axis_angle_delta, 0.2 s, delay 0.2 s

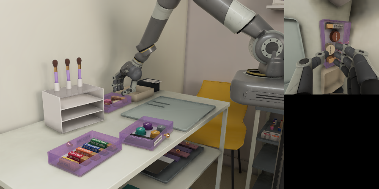R 745 -138 106, 53 -5 -85, 83 -17 53, 16, tips 0 -21 176, 30 18 178, 0 18 178, -30 18 178. Base. Camera 91 1086 460, 38 -88 -26, -92 -40 1

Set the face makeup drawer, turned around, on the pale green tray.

position: 0.0 -0.1 -1.9; rotation: -0.60 0.59 0.54 3.9; gripper: 1.6; thumb: 0.0 0.0 0.0; index: 0.0 0.0 0.0; middle: 0.0 0.0 0.0; ring: 0.0 0.1 0.0
base: 0.0 0.0 0.0
